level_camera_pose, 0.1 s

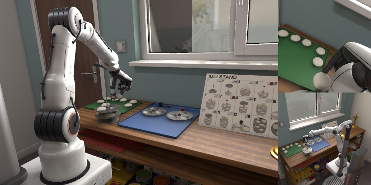R -157 355 1316, -17 98 12, 56 -1 83, 29, tips 22 32 176, 22 102 178, 9 63 94, -14 59 84, -31 58 76. Base. Camera 1312, -1 25 97, 100 6 0
R461589579483598512556499583029t500500500i500500500m500500500r500500500l500500500 B500500500

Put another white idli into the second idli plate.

R460588573481598509544500590014t501503500i500496500l501500500
